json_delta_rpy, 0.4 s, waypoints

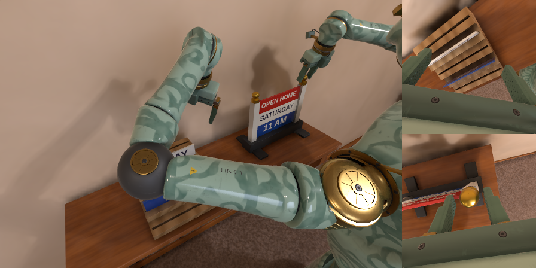R 590 -177 262, 32 3 -95, 8 -100 -1, 44. L 515 343 304, 33 8 -94, -63 -73 -28, 110. Base. Camera 2 511 638, 74 -27 -61, -40 -91 -8

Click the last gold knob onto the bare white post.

{"right": {"position": {"x": -49.3, "y": 0.8, "z": 50.6}, "rotation": {"roll": 0.7, "pitch": -0.2, "yaw": 0.2}}, "left": {"position": {"x": -0.2, "y": 0.3, "z": -0.2}}, "base": {"forward": 0.0, "left": 0.2, "turn_left": 0.0}}
